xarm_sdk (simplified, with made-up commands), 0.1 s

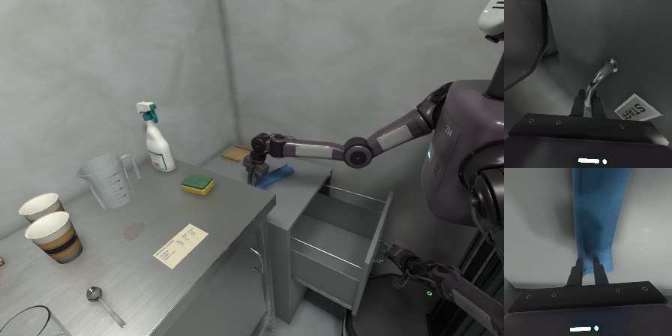R 726 -148 749, 27 8 -96, -91 35 -22, 18. L 146 -122 526, 45 -68 -58, 69 -15 71, 12. Base. Camera 329 652 1401, 37 -76 -54, -92 -38 -9
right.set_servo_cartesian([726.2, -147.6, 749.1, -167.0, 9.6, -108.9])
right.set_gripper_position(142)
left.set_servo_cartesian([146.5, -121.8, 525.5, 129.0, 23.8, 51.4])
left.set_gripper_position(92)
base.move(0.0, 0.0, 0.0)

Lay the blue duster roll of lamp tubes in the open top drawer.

right.set_servo_cartesian([733.2, -150.4, 747.9, -163.9, 9.9, -108.4])
left.set_servo_cartesian([146.2, -121.1, 524.2, 129.2, 23.9, 51.1])
left.set_gripper_position(0)
base.move(-0.2, 0.0, 0.0)
